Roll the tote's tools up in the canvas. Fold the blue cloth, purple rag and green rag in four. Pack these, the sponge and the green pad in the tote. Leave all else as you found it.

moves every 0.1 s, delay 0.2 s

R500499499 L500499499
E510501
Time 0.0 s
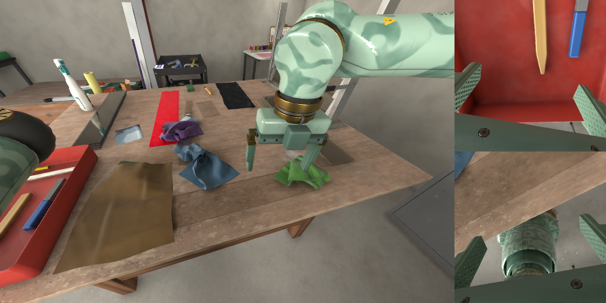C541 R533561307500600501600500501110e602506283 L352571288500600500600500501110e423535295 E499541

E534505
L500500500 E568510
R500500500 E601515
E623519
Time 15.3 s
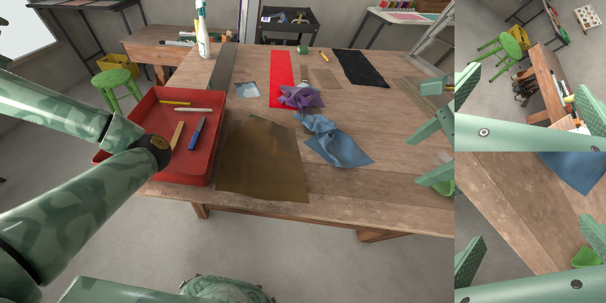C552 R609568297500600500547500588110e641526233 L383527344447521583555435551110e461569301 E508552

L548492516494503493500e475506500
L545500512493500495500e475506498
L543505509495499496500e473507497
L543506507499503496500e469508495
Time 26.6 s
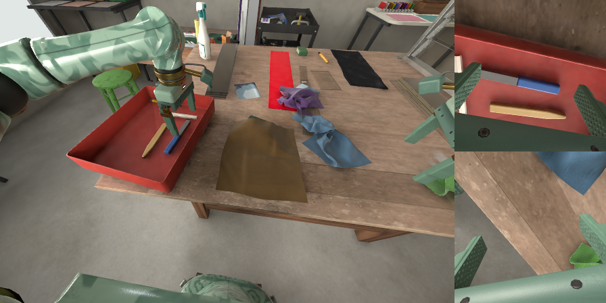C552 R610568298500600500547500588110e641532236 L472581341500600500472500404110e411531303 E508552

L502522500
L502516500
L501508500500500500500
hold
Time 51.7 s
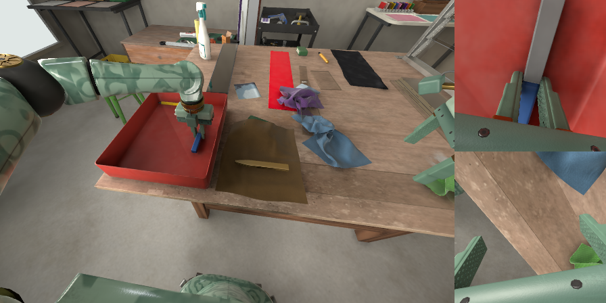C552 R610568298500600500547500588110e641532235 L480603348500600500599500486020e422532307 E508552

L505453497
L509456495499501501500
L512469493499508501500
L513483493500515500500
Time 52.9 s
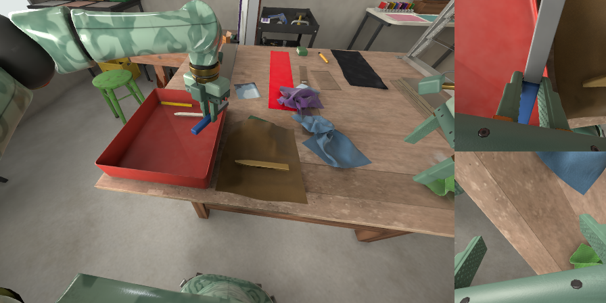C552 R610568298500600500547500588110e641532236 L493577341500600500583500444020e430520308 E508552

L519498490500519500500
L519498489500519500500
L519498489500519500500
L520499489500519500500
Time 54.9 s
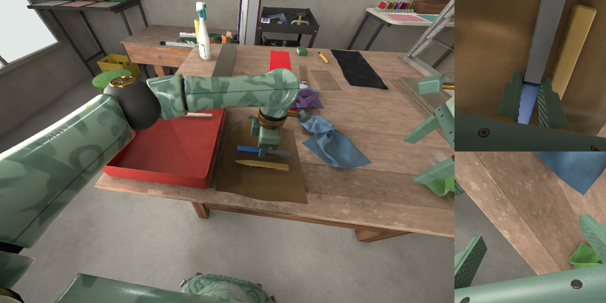C552 R610568298500600500547500588110e641532236 L533599325500600501486501401020e463542309 E508552

hold
L499501499
L500503499
L500504500
L500504500
L500504500
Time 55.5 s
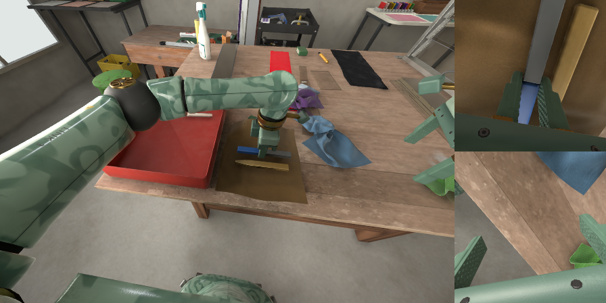C552 R610568298500600500547500588110e641532236 L533600325500600501486501401020e463542309 E508552

L500504499
L500503499
L500503499
L500504500
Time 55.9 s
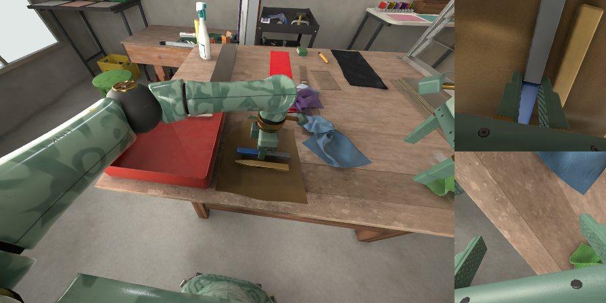C552 R610568298500600500547500588110e641532236 L533602326500600501486501401020e463543308 E508552

L500504500
L499504499
L499504499
L500499499
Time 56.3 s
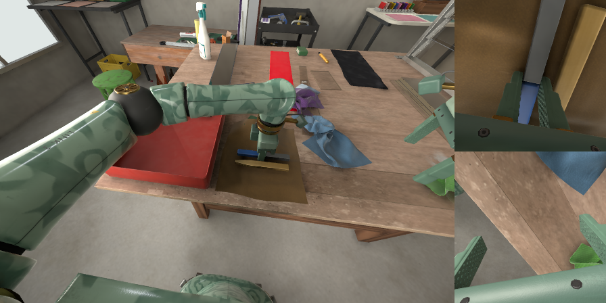C552 R610568298500600500547500588110e641532236 L533604326500600501486501401020e463545308 E508552

L500499500
hold
hold
hold
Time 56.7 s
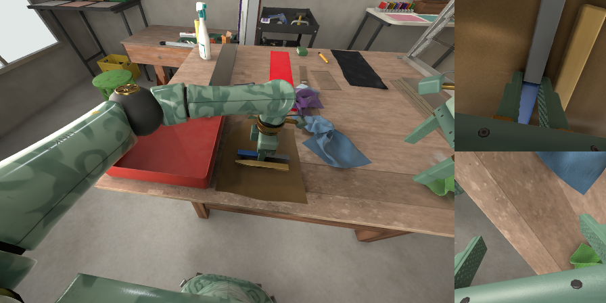C552 R610568298500600500547500588110e641532236 L533604325500600501486501401020e463545308 E508552

hold
L500500499500500500510
L499500499500500500505
hold
L500499500
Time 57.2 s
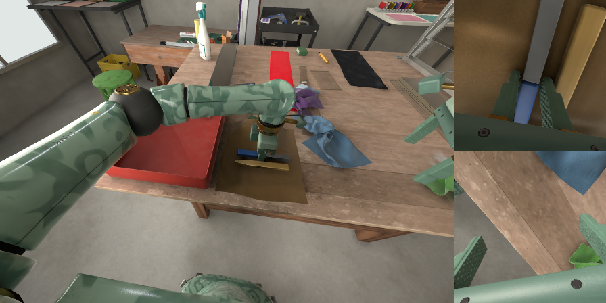C552 R610568298500600500547500588110e641532236 L533604325500600501486501401030e463545308 E508552

L500499500
hold
hold
hold
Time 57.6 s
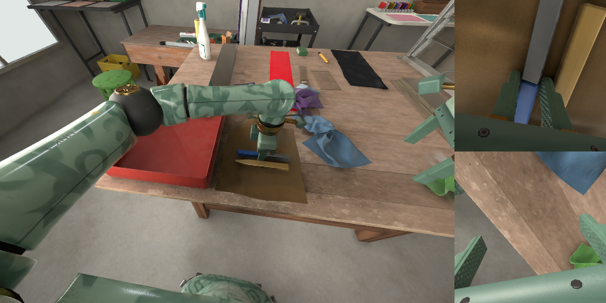C552 R610568298500600500547500588110e641532236 L533604326500600501486501401025e463545308 E508552

hold
L500490499
L500480499
L499467500
L495460503500500501500
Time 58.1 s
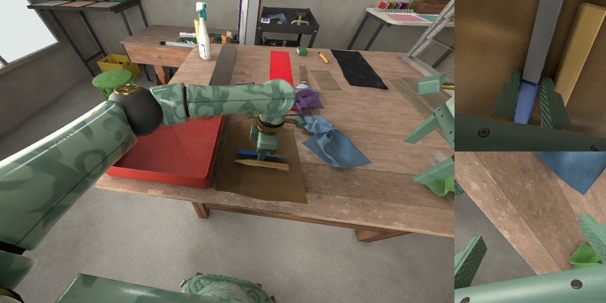C552 R610568298500600500547500588110e641532235 L533602325500600501486501401025e463542308 E508552

L487461510
L478469517502500500503
L470479523503500500500
L466486526504500500500
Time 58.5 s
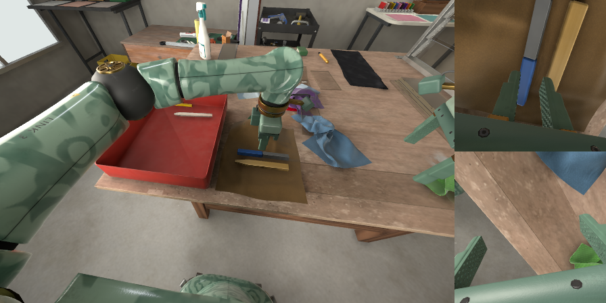C552 R610568298500600500547500588110e641532236 L531588327500600501486501401025e461535309 E508552

L465489527504500500500
L465490527504500499500
L464490528504500499500
L464491528504500500503
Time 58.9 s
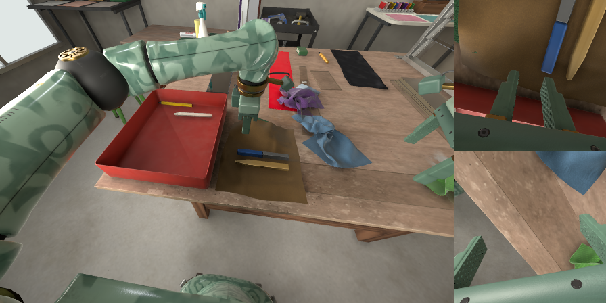C552 R610568298500600500547500588110e641532236 L518581338500600506486506401028e450531311 E508552

L465492528504500500500
L465494528504500500500
L464496527504500500500
L463498527504500500500
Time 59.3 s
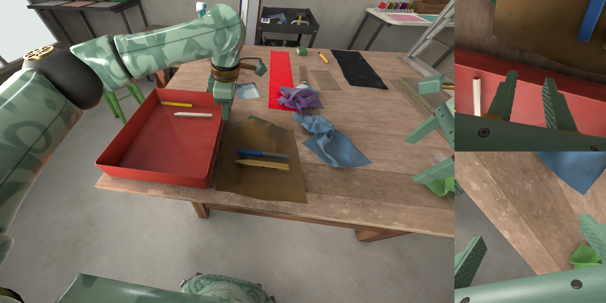C552 R610568298500600500547500588110e641532236 L503578349502599511486512402031e438531310 E508552

L463500528504500500500
L464501528503500500500
L464501528503500500500
L464501528503500499500
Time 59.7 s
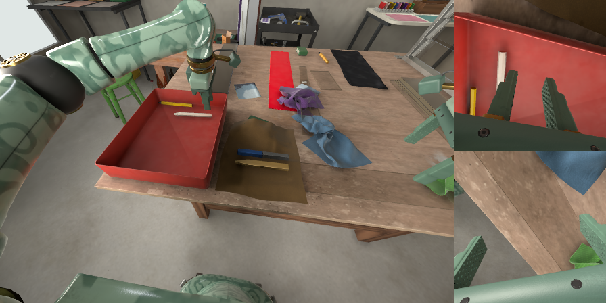C552 R610568298500600500547500588110e641532236 L488577361502599517486517402031e429533309 E508552

L464500528504500499500
L464501527504500500500
L463501527504499500500
L464501528504499500500
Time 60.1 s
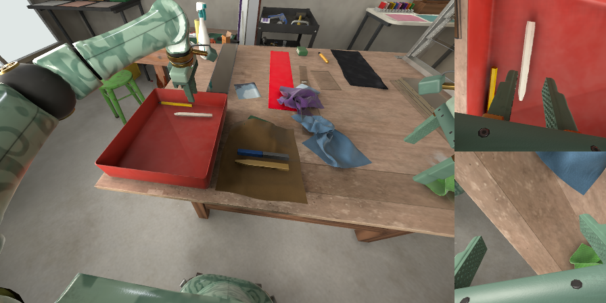C552 R610568298500600500547500588110e641532236 L473578373503598520486521403031e424536308 E508552

L465504528504500500500
L467509527
L473519524502500500500
L480527521
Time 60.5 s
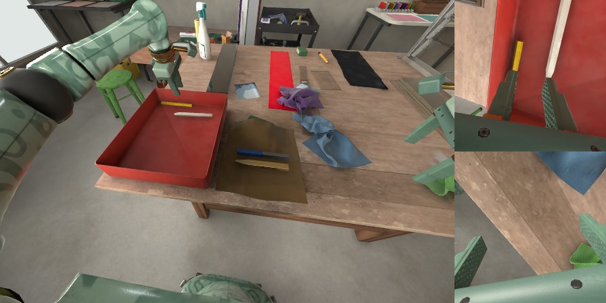C552 R610568298500600500547500588110e641532236 L458579384503597525486525404031e423537308 E508552

L488528515
L493523509
L497512505
hold
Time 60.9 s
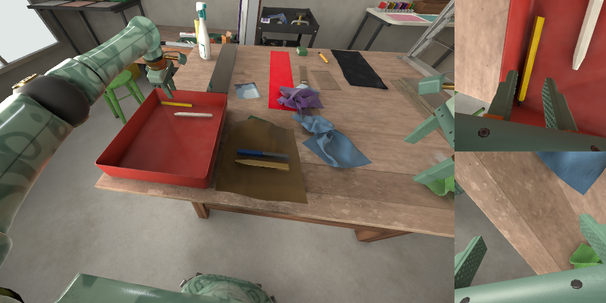C552 R610568298500600500547500588110e641532235 L448589393504597526486526405031e428541309 E508552

L501499500
L501499499501500500500
hold
hold
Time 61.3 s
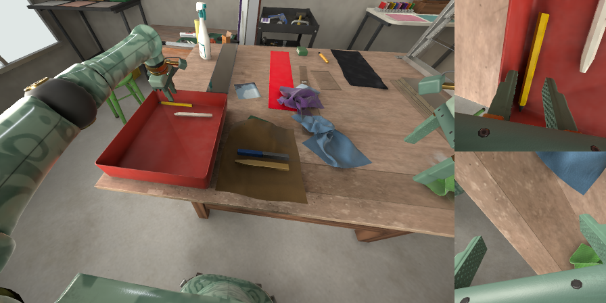C552 R610568298500600500547500588110e641532236 L448592394503596527486527405031e430542309 E508552

hold
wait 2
L500498500
hold
hold
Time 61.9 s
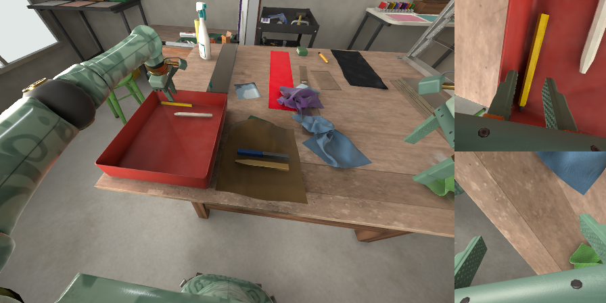C552 R610568298500600500547500588110e641532236 L448592394503596527486527405031e429542309 E508552

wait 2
R500498499 L500498499
Re501504501 Le494503502
Re501508503 Le490507503
Re501511504 L500500500e488511505
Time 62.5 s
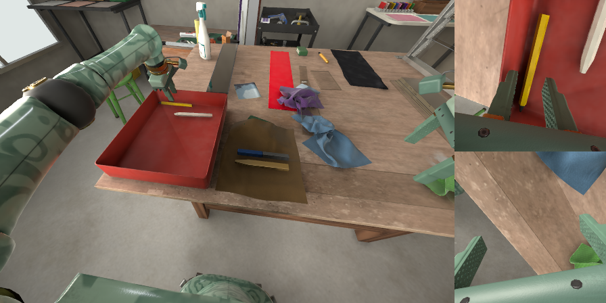C552 R610568298500600500547500588110e641532235 L448591394503596527486527405031e429542309 E508552

Re501511505 Le488511505
Re501512506 Le488513505
Re501512506 Le489513505
R500500500e501511506 Le492512505
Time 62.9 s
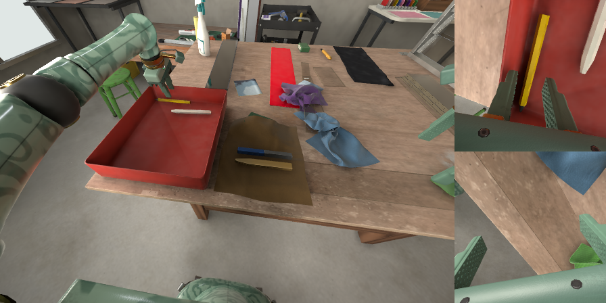C552 R609560294500600500547500588110e641529233 L447584390503596527486528405031e424538306 E508552

Re501509505 L499500500e494510504
Re500506504 Le496507503
R500500499
hold
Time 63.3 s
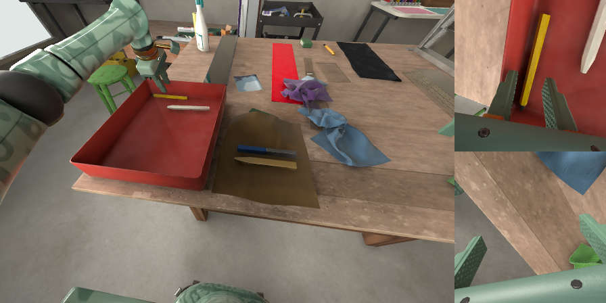C552 R608553290500600500547500588110e641526231 L447577386503596527486528405031e420536304 E508552

hold
hold
hold
L500500499
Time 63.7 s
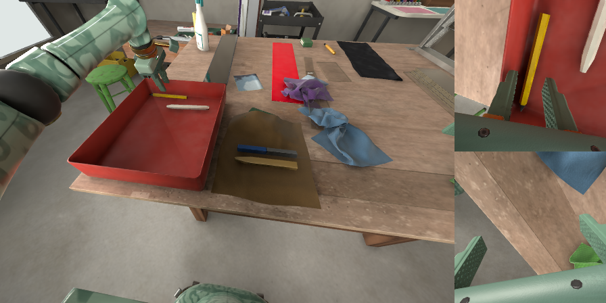C552 R608553289500600500547500588110e641526231 L447576386503596527486527405031e419536305 E508552

L500501499
L500503500498500500500
L499507500496500500497
L499510501495500501500
L499512501494500501500
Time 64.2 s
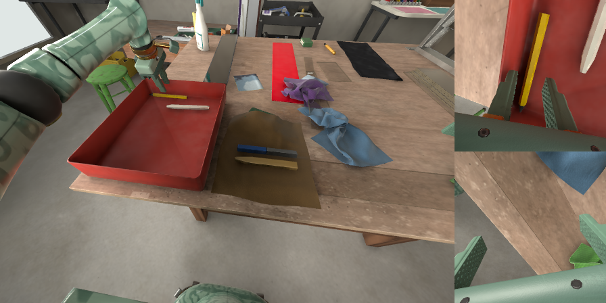C552 R608553289500600500547500588110e641526231 L447577386503596526486526405031e420536305 E508552

L499513501494500501500
L499512501495500501500
L499509501496500501500
L499505500497499500497
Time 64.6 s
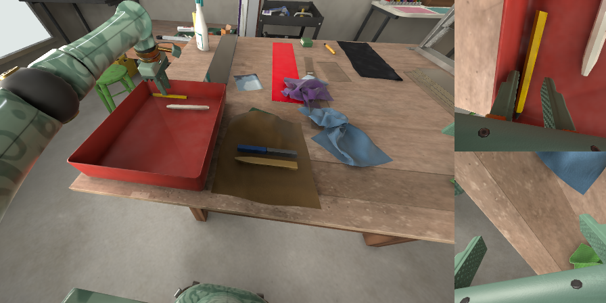C552 R608553289500600500547500588110e641526231 L446582386503598518486518403028e428536307 E508552

hold
L500500499500500500500
hold
hold
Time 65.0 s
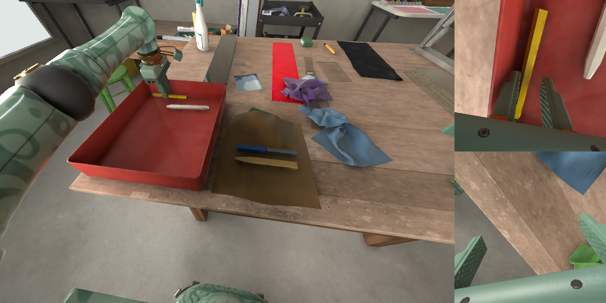C552 R608553289500600500547500588110e641526231 L446585387502599513486514402025e434536308 E508552

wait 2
L500500500
L500501500
L500503500
L500504500
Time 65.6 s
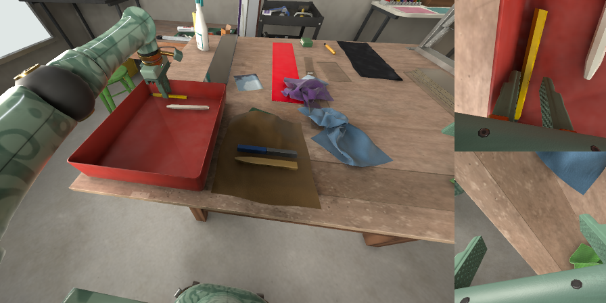C552 R608553289500600500547500588110e641526231 L446585387502599514486514402025e434536308 E508552

L500504500
L500503500
L499503499
L499504499
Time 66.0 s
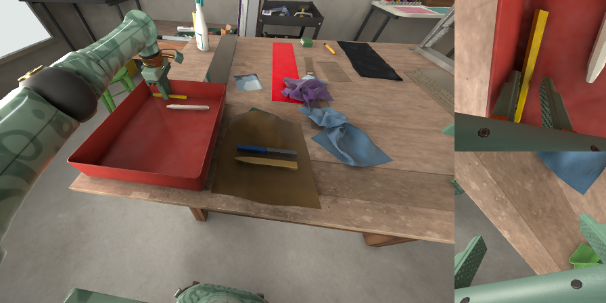C552 R608553289500600500547500588110e641526231 L446587387502599514486514402025e434537308 E508552

L499504500
L500504500
L500503500
L500499499
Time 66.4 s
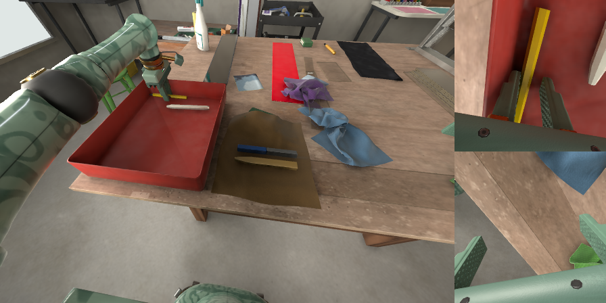C552 R608553289500600500547500588110e641526231 L446588387502599514486514402025e434538308 E508552

hold
hold
hold
hold
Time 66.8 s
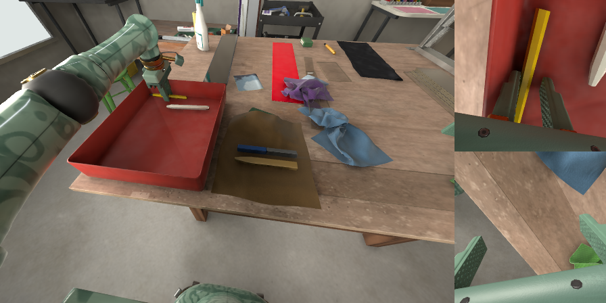C552 R608553289500600500547500588110e641526231 L446588387502599514486514402025e434538308 E508552

hold
hold
hold
hold
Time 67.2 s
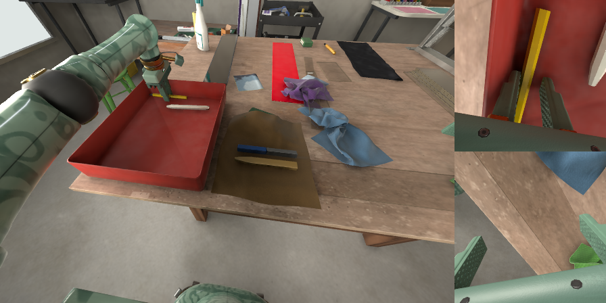C552 R608553289500600500547500588110e641526231 L446588387502599514486514402025e434538308 E508552

hold
hold
hold
hold
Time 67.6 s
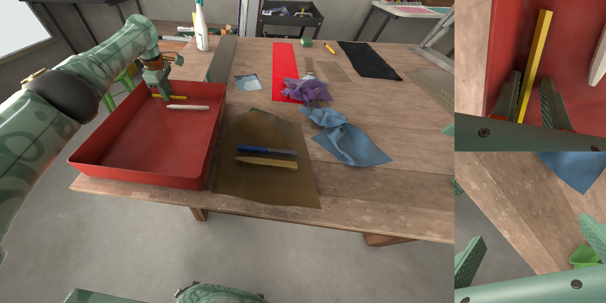C552 R608553289500600500547500588110e641526231 L446588387502599514486514402025e434538308 E508552

L500499500500500500494
hold
L500499499500500500494
hold
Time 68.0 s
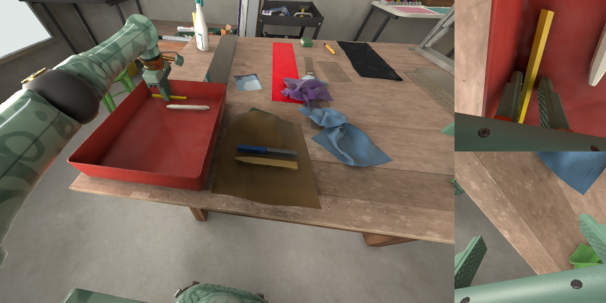C552 R608553289500600500547500588110e641526231 L446588387502599514486514402019e435538308 E508552

L499500499500500500495
hold
hold
hold
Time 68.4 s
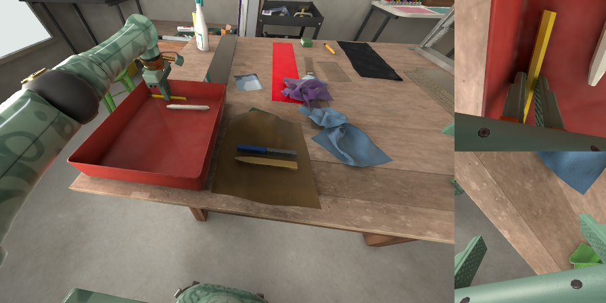C552 R608553289500600500547500588110e641526231 L446588387502599514486514402012e434538308 E508552

L500499500500500500496
hold
hold
L500498499
L501491497501500500500
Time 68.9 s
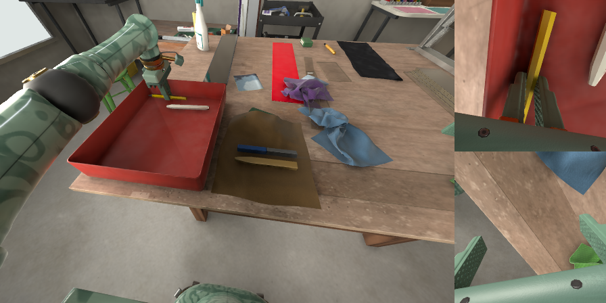C552 R608553289500600500547500588110e641526231 L446588387502599513486514402012e435538308 E508552

L501481494502500500500
L502469491503500500500
L504460488503500500500
L507457486503500499500
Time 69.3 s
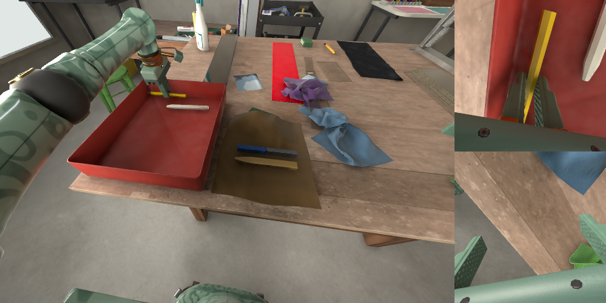C552 R608553289500600500547500588110e641526231 L446583386502599516486516402012e431537307 E508552

L510459483503500499500
L518468478
L526478473499500500500
L532489470497500500500
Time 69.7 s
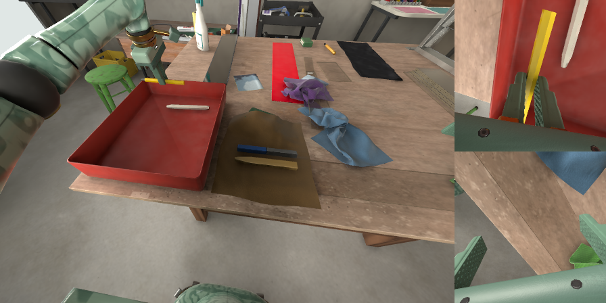C552 R608553289500600500547500588110e641526231 L450567380502598521486521403012e421533305 E508552

L534495470497500500500
L535498469497501500500e501491500
L536498469497501500500e505490501
L536498469497500500500
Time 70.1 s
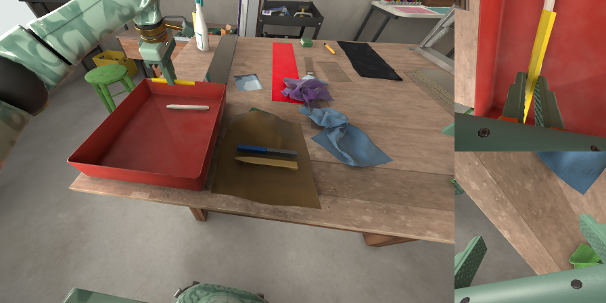C552 R608553289500600500547500588110e641526231 L463563368502598518486518403012e419530304 E508552

L536498469497500500500
L535498469497500500500
L535498470497500500500
L535498470497500500500
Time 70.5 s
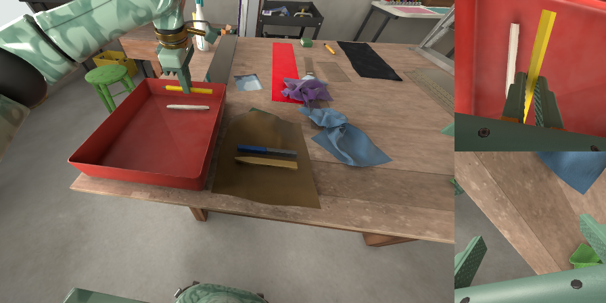C552 R608553290500600500547500588110e641526231 L479563354501599514486514402012e422526305 E508552

L535498469497500500500
L535499469497500500500
L535498470497500500500
L535498470497500500500
